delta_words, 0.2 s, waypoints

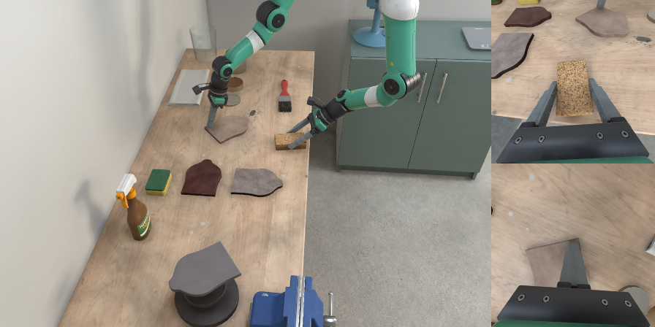R -189 1049 1334, -28 96 -8, -30 -1 95, 0. L 109 1051 1229, -77 64 -3, -3 1 100, 61. Base. Camera 1954, -4 69 73, 100 5 0

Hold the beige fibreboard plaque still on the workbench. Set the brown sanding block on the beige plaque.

R right 1 down 3 away 1 tipaway 0 L up 14 close 10 B500500500
